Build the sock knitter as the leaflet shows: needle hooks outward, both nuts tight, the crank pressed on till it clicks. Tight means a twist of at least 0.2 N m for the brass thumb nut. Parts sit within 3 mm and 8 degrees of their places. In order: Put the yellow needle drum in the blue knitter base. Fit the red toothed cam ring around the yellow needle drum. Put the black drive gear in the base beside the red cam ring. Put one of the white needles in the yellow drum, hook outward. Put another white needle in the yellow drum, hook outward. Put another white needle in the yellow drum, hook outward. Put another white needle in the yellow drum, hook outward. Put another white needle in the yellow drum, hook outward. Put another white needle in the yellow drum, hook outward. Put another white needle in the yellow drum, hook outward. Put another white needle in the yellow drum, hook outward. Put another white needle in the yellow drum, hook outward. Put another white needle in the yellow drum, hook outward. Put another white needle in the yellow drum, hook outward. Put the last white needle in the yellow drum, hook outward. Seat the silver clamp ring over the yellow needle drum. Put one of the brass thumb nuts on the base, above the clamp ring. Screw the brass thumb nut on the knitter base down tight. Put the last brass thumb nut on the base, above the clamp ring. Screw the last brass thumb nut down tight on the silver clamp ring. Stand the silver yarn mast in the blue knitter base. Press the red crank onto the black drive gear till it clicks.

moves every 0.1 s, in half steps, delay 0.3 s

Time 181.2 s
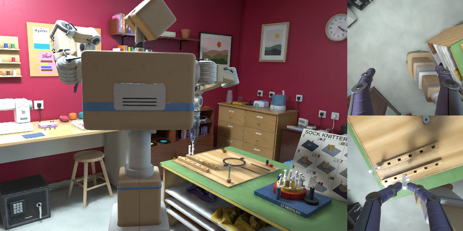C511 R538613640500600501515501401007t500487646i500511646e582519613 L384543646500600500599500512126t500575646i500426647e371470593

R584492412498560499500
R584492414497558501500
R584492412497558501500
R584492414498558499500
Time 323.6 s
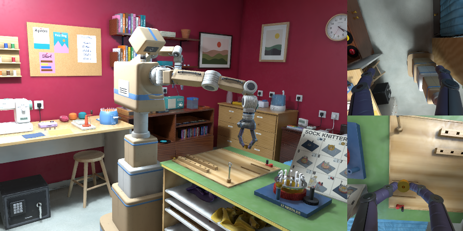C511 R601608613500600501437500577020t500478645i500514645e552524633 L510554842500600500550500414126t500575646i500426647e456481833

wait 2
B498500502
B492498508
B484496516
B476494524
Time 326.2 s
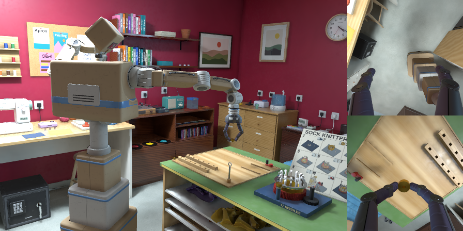C511 R588608647500600500401500515020t500479645i500515646e538525630 L368554757500600500595500469126t500575646i500426647e333481713

B497498503
B497495500
B493490499
B489485499
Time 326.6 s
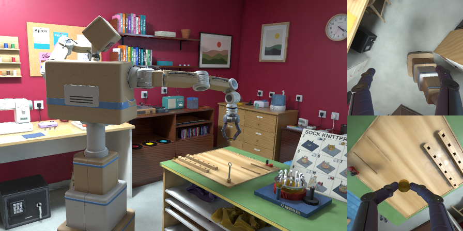C511 R587608649500600500401500511020t500479645i500515646e538525629 L362554749500600500596500473126t500575646i500426647e330481706

B486480500
B482475500
B479470500
B477467500
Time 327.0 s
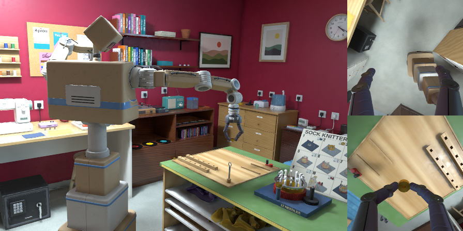C511 R591608644500600500401500511020t500479645i500515646e543525622 L366554744500600500596500473126t500575646i500426647e334481700

B474464500
B471461500
B469457500
B469456500
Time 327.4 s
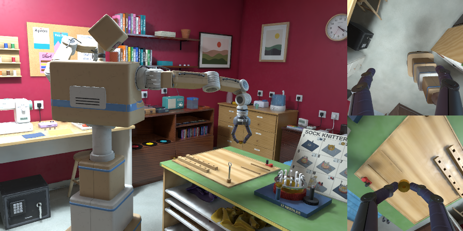C511 R601608631500600500401500511020t500479645i500515646e554525609 L377554731500600500596500473126t500575646i500426647e345481686

B467455500
B466453500
B466453500
B466453500
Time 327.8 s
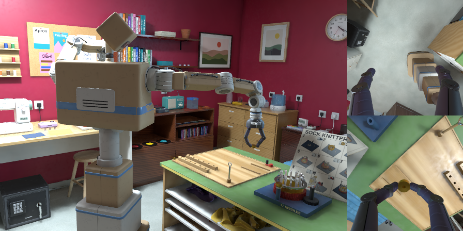C511 R616608613500600500401500511020t500479645i500515646e569525590 L391554713500600500596500473126t500575646i500426647e360481667

B468456500
B469457500
B471460500
B472461500
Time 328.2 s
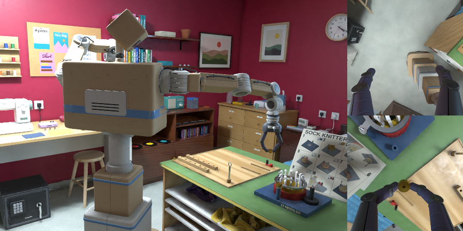C511 R632608593500600500401500511020t500479645i500515646e584525571 L407554693500600500596500473126t500575646i500426647e376481648

B474464500
B478469500
B480472500
B483477500
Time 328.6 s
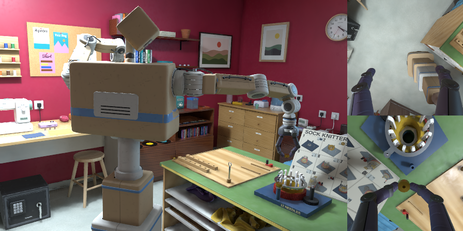C511 R645608577500600500401500511020t500479645i500515646e597525555 L420554677500600500596500473126t500575646i500426647e389481632

B487482500
B490486500
B494492500
hold
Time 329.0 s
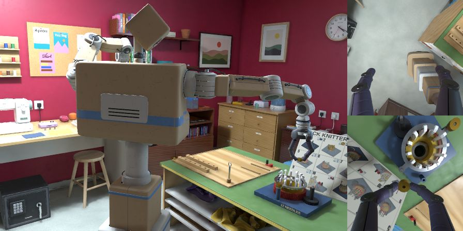C511 R654608565500600500401500511020t500479645i500515646e605524545 L429554666500600500596500473126t500575646i500426647e397481622

hold
hold
hold
hold
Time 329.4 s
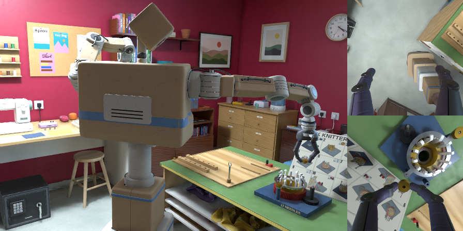C511 R656608563500600500401500511020t500479645i500515646e607524543 L431554663500600500596500473126t500575646i500426647e398481620

hold
hold
hold
R492522500e498514504
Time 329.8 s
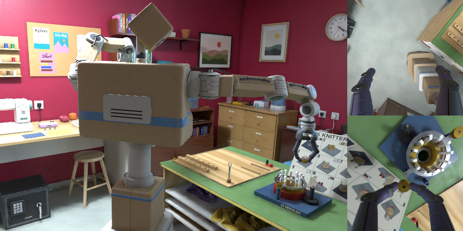C511 R656608563500600500401500511020t500479645i500515646e607525542 L431554663500600500596500473126t500575646i500426647e398481620

R490550500500498500500e496528506
R490554500
R492542500500498500500
R492522500
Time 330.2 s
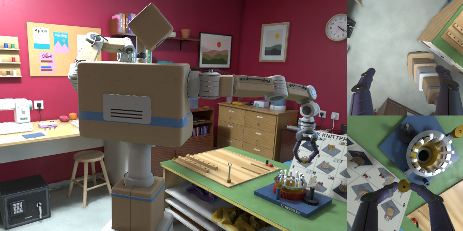C511 R655612563500600500401500511020t500479645i500515646e607527543 L431554663500600500596500473126t500575646i500426647e398481620

R494504498
hold
hold
hold
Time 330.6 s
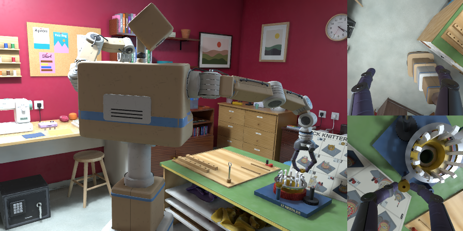C511 R655620563500600500400500510020t500479645i500515646e606531544 L431554663500600500596500473126t500575646i500426647e398481620

hold
R492496498
R492494498
R492494498
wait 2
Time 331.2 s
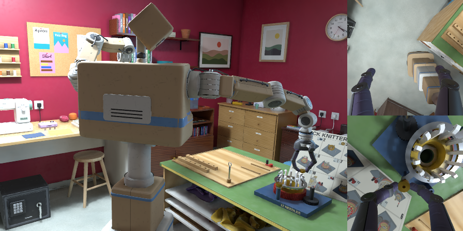C511 R654620563500600500400500510020t500479645i500515646e606531544 L431554663500600500596500473126t500575646i500426647e398481620

hold
R494498498
R492500498502500500500
R492502498
R494502496
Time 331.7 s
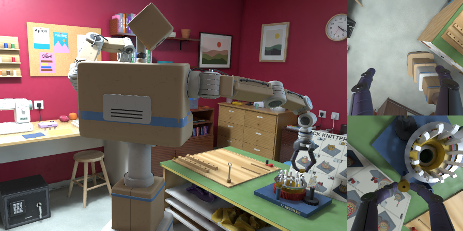C511 R654620563500600500400500510020t500479645i500515646e606531543 L431554663500600500596500473126t500575646i500426647e398481620

R494502498
R494502498
R494502498
R494502498
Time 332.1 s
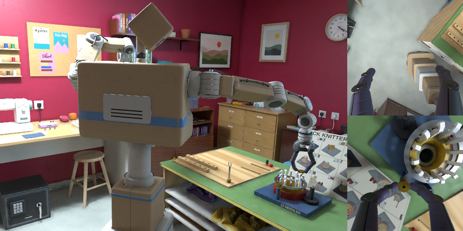C511 R654622563500600500400500510020t500479645i500515646e606532543 L431554663500600500596500473126t500575646i500426647e398481620

R494504498
R494506498
R494504498
R494504498
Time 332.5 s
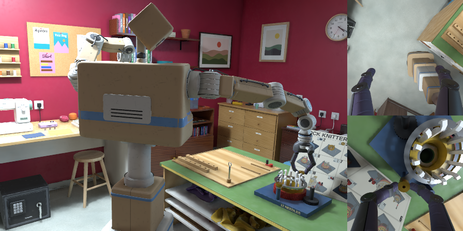C511 R654623563500600501400500510020t500479645i500515646e606533544 L431554663500600500596500473126t500575646i500426647e398481620

R492502498
R494494498
hold
R494496498
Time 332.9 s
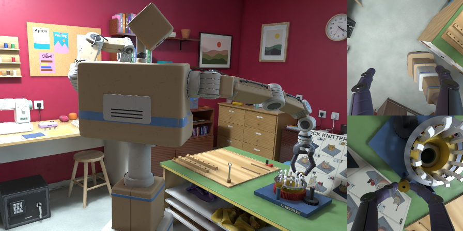C511 R654625563500600501400500510020t500479645i500515646e605534544 L431554663500600500596500473126t500575646i500426647e398481620

hold
hold
hold
R494496498500544500500
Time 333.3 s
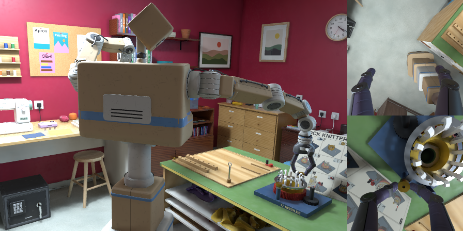C511 R654624563500600500400500510020t500479645i500515646e605534544 L431554663500600500596500473126t500575646i500426647e398481620

R494496498500588500500
R492496498500602500500
R492496496500602500500
R492496496500602500500
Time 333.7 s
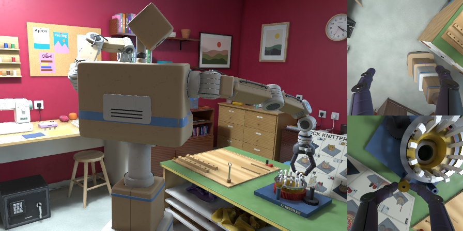C511 R654624564500600501409500541020t500479645i500515646e604536547 L431554663500600500596500473126t500575646i500426647e398481620

R492496496500602502500
R492496496500604502500
R490496494500596500500e502498496
R490496494500560500500
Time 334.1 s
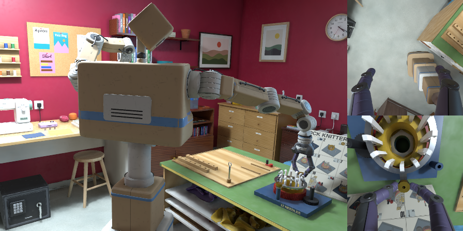C511 R654624564500600501464499593020t500479645i500515646e602538550 L431554663500600500596500473126t500575646i500426647e398481620

Rt500514495i500478490
hold
R490496496500500500500
hold
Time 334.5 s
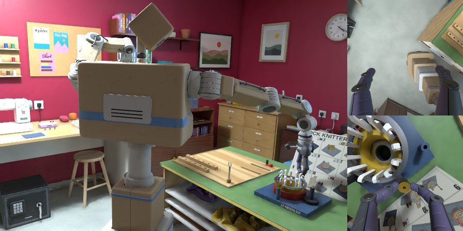C511 R655624564500600501510499600020t500480645i500516646e603538549 L431554663500600500596500473126t500575646i500426647e398481620

hold
R492494496500500500500
hold
hold
hold
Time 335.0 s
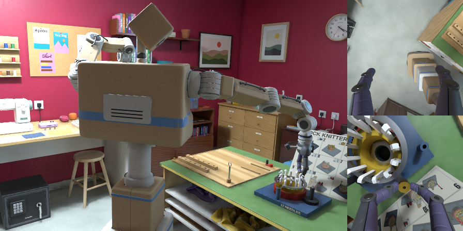C511 R655624564501600501510499599020t500480645i500516646e603538549 L431554663500600500596500473126t500575646i500426647e398481620

R492494498500500500500
hold
hold
hold
hold
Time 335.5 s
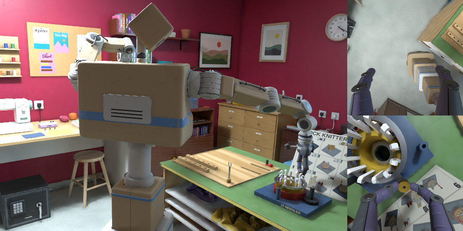C511 R655624564501600501512499599020t500479645i500516646e603538549 L431554663500600500596500473126t500575646i500426647e398481620

R492496496t500507498i500489496
Rt500499500i500501500
Rt500498500i500502500
Rt500496500i500504500
hold
Ri500502500
Rt500501500i500504500
R494494498
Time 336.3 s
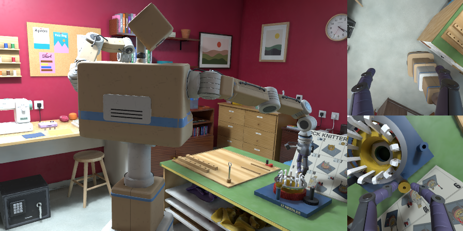C511 R654624564500600501511499599028t500475645i500520647e603538549 L431554663500600500596500473126t500575646i500426647e398481620

Rt500501501
R492492496500498500500
R492484494i500501500
R494472496498498500500t500499500
R494472498
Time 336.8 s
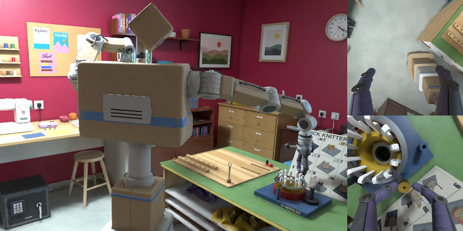C511 R654624564500600501510499599031t500476646i500523647e603538549 L431554663500600500596500473126t500575646i500426647e398481620

R494480498
hold
hold
hold
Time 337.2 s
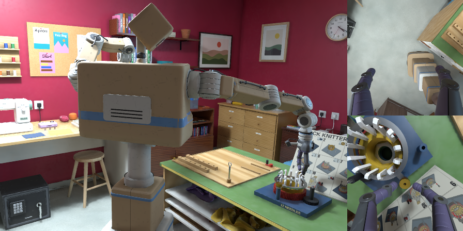C511 R655620563500600500510500600032t500475646i500524647e603535549 L431554663500600500596500473126t500575646i500426647e398481620

hold
R492494498
hold
R492496498
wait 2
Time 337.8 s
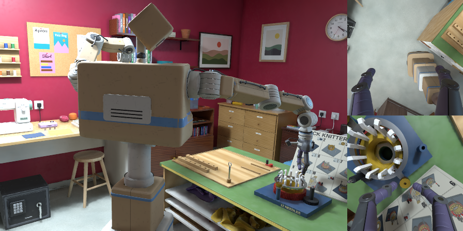C511 R654620563500600500510500600032t500475646i500524647e603535549 L431554663500600500596500473126t500575646i500426647e398481620

R494496496500494500500t500501500i500499500
R494494496500456500500t500512500i500488500
R494494498500414500500
R494496498500398498500t500512500i500488500e509490484
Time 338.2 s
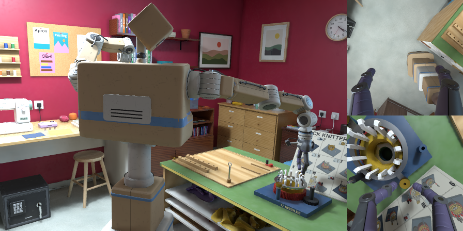C511 R654620563500600500509500600032t500475646i500524647e603535549 L431554663500600500596500473126t500575646i500426647e398481620

R494496496500392498500t500504499i500493498
R494494496500392500500t500503500i500497500
R494494498500394500500t500506498i500491497
R494496498500396500500t500499500i500501500
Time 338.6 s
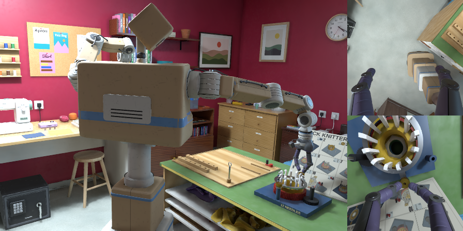C511 R654620563500600500449500586008t500488646i500512647e605532545 L431554663500600500596500473126t500575646i500426647e398481620

R494496498500396500500t500505498i500493497
R496496496500394498500t500498501i500503501
R496496496500394498500
R496494498500394500500e498502508
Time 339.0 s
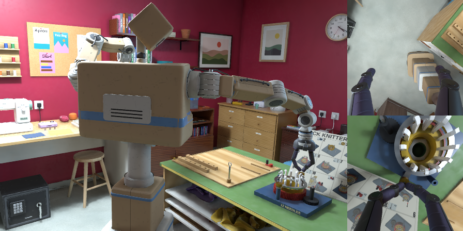C511 R654620563500600500403500522001t500490645i500508645e607529542 L431554663500600500596500473126t500575646i500426647e398481620

R496494498500394500500i500502501
R496496498500394500500e496504508
R496496498500392500500e493508512
R496496498500392500500e494506510
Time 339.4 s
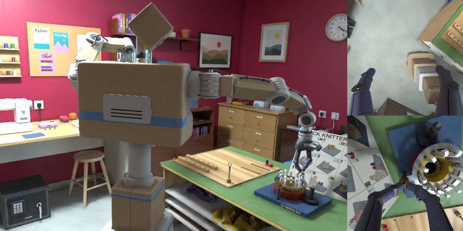C511 R654619563500600500416500445003t500490646i500509646e607527540 L431554663500600500596500473126t500575646i500426647e398481620

R496496498500400498500e498506506
R496500498500438498500
R496504496500476500500
R494504498
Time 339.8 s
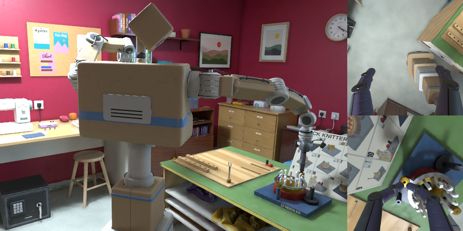C511 R655619563500600500481500402004t500490646i500510646e607528541 L431554663500600500596500473126t500575646i500426647e398481620

R496502498
hold
hold
hold
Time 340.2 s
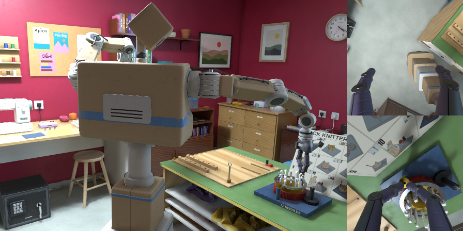C511 R654621563500600500500500400004t500490646i500510646e607529542 L431554663500600500596500473126t500575646i500426647e398481620

R496500498500550500500
R496502498500600500500
R496502498500620500500
R494502496500622500500t500499501
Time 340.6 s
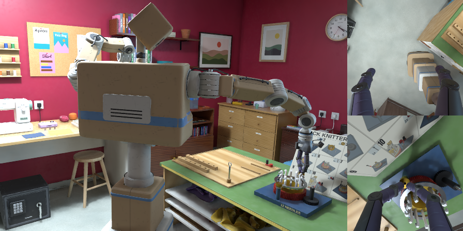C511 R655621563500600500496500400004t500490646i500510646e606530543 L431554663500600500596500473126t500575646i500426647e398481620

R494502496500622500500
R494502496498618500500
R494502496498622500500t500498501i500500501
R494502496500618500500
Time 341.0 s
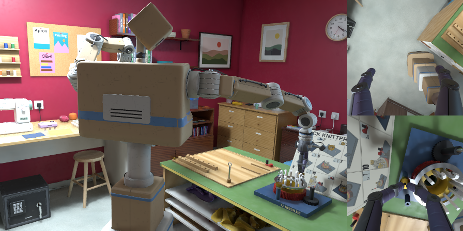C511 R655621563500600501420500439003t500490646i500510646e604535548 L431554663500600500596500473126t500575646i500426647e398481620

R494502496500622500500e500502500
R494502496500620500500i500501501
R494502496500622500500t500498501
R494502496500618502500e502500496
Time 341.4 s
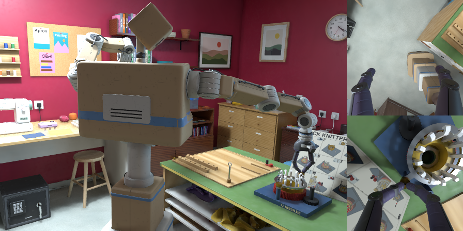C511 R655621563500600500403500524003t500490646i500510646e602537550 L431554663500600500596500473126t500575646i500426647e398481620

R494502496500622502500
R494502494500620500500t500497501e500502498
R492502496500620500500
R492502496500618500500e500502500
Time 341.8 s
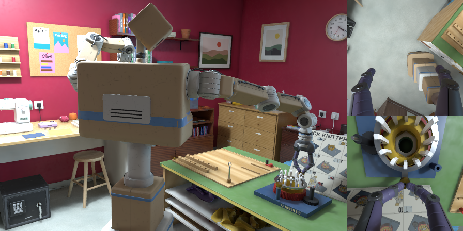C511 R655621563500600500459500591003t500490646i500510646e602537550 L431554663500600500596500473126t500575646i500426647e399481620

R494502496500620500500
R494502496500620502500t500497502
R494502496500618502500i500502501e498504500
R494502496500620500500e500500498
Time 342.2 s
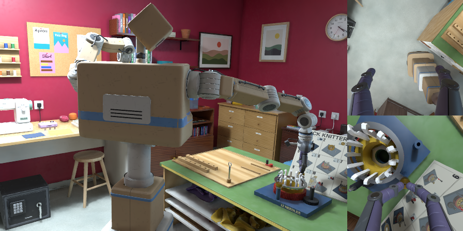C511 R655621563501600500546500589003t500490646i500510646e603537550 L431554663500600500596500473126t500575646i500426647e399481620

R494502496500618500500
R494502496500612500500
R494494498500572500500e500500506
R494488498t500496501
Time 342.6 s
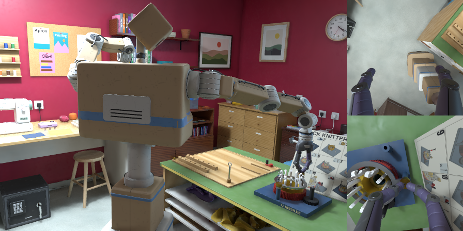C511 R655621563500600500595500531003t500490646i500510647e603536550 L431554663500600500596500473126t500575646i500426647e398481620

R494486496t500498500i500501500e502492498
R492490498500502500500t500501499i500499499e502494498
R492494498t500503499
hold
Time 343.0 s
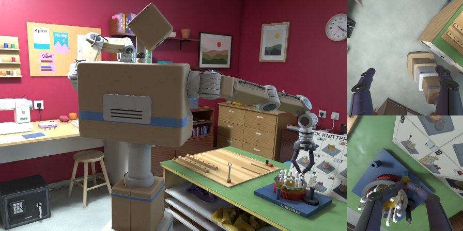C511 R655620563500600500598500478008t500487647i500511647e603536550 L431554663500600500596500473126t500575646i500426647e398481620

hold
R494496498
R494496498500472498500
R496498498500426498500
R496498498500392498500
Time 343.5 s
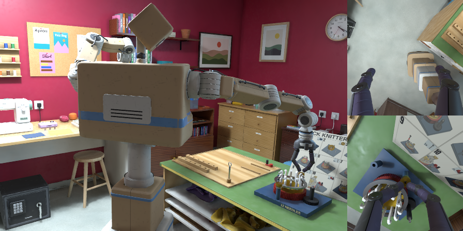C511 R655620563500600500597500478004t500489646i500510646e603535550 L431554663500600500596500473126t500575646i500426647e398481620

R494496498500384500500
R494496498500382500500
R494496496500382500500
R494496498500384500500
